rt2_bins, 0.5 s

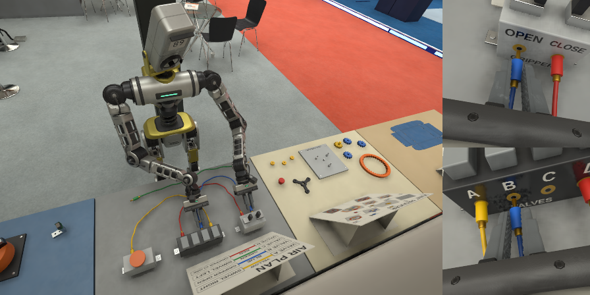R 584 -6 44, 80 -1 -60, -1 -100 1, 14. L 588 247 44, 79 0 -61, 0 -100 0, 14. Base. Camera 937 -125 1001, -59 30 -75, 37 92 8

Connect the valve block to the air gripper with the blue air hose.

0 137 128 128 128 128 128 255 139 128 128 128 128 128 255 128 128 128
